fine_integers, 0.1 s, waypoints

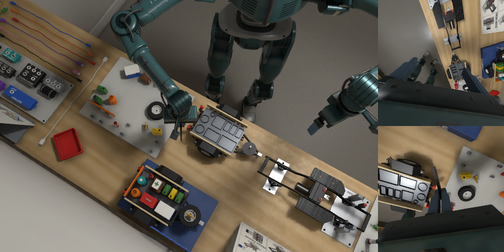R 488 -247 1008, -1 -1 -100, 16 -99 1, 5. L 516 187 1269, 0 0 -100, 57 -82 0, 110. Base. Camera 880 -163 2172, -32 -4 -95, -13 99 0
48800,-24733,100831,31233,2440,-175,488,51591,18660,126850,-29974,-9298,-86,11000,0,0,0

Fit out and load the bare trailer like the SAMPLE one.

49731,-12735,100787,31252,-2971,-88,0,51589,18680,126879,-29983,-9300,-85,11000,18,-100,6
